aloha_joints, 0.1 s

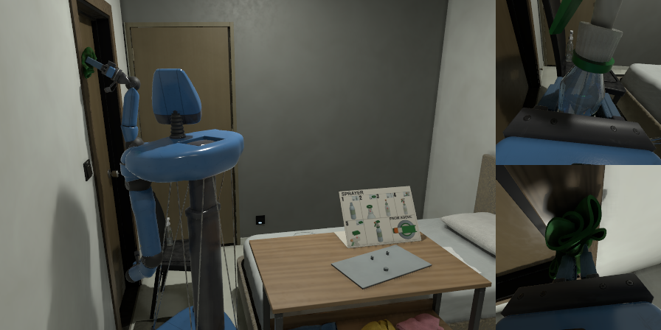R joints -43 101 90 9 -69 2, 428 147 1778, 52 67 53, -79 61 0, 13. L joints -12 -16 73 105 -51 54, 356 -19 634, 47 -87 -18, -88 -47 -1, 56. Torso joints 572. Base. Camera -1222 1195 1735, 55 -79 -27, -82 -57 -2
[-0.215, -0.283, 1.270, 1.840, -0.889, 0.951, 0.60, -0.745, 1.761, 1.568, 0.153, -1.209, 0.029, 0.14, 0.572, 0.000, 0.000, 0.000]

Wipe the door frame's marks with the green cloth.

[-0.196, -0.274, 1.255, 1.832, -0.907, 0.955, 0.49, -0.747, 1.858, 1.416, 0.149, -1.148, 0.024, 0.08, 0.572, 0.000, 0.000, 0.000]
